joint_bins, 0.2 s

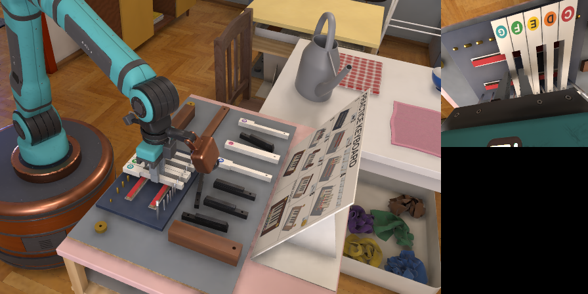R joints 14 11 98 0 71 -21, 735 -162 56, 0 0 -100, -13 99 0, 18. Camera 1153 -713 731, -32 70 -64, 88 47 8

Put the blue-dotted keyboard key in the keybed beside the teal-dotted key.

126 128 118 128 138 130 42
